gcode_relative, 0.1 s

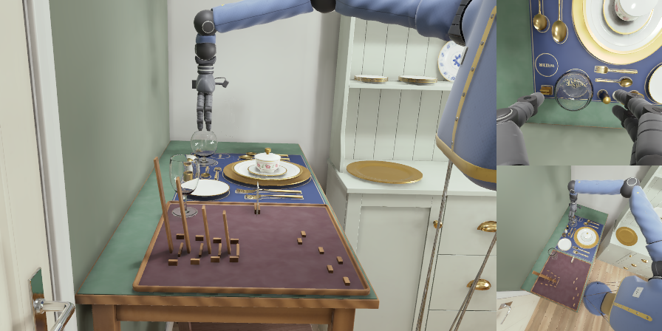R 901 -561 173, -1 0 -100, -18 98 0, 124, tips 0 -74 176, 15 72 178, -15 72 178. Base. Camera 474 1110 510, 15 -95 -28, -99 -16 3

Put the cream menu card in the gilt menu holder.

G91 G1 X-2.9 Y4.3 Z-0.4 A0.0 B0.0 C0.8 S121.9
M100 (thumb) 0.0 6.1 0.0
M100 (index) 0.0 -4.2 0.0
M100 (middle) 0.0 -4.7 0.0
